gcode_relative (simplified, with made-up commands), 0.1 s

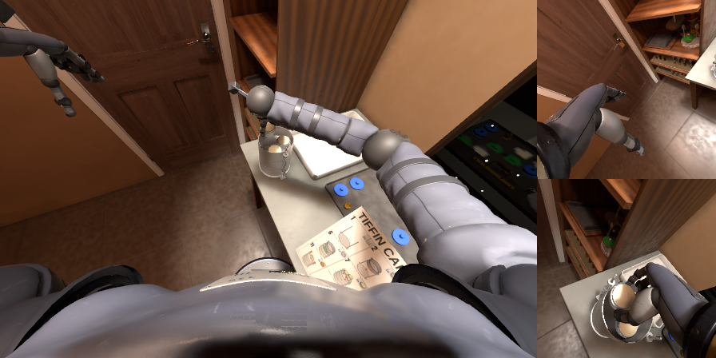R 616 -3 1009, 9 14 -99, 83 -56 0, 34, tips 15 13 124, 15 78 125, 6 45 63, -10 43 56, -22 41 51. L 480 401 1242, 0 0 -100, -100 0 0, 96, tips 15 12 123, 21 -106 124, 4 -106 125, -13 -107 122, -28 -104 102. Base. Camera 118 0 1484, 51 0 -86, 0 -100 0

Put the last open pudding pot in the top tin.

T1 G91 G1 X0.1 Y-0.4 Z-4.2 A0.0 B0.0 C0.0 S18.6
